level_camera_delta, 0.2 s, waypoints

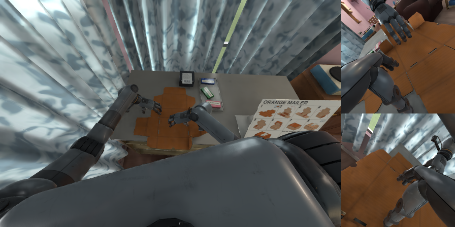R 54 686 283, -3 100 7, -100 -3 3, 94, tips 16 -8 123, 29 102 125, 6 102 124, -17 101 121. L -132 702 385, 10 100 0, -99 10 4, 96, tips 17 12 122, 29 -106 124, 6 -107 125, -18 -107 121. Base. Head -14 62. Camera 1528, 0 88 47, 100 0 0

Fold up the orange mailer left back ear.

R500525500500500500499t500500500i500500500m500500500r500500500 L500500500t501500500i500500500m500500500r500500500 B500500500
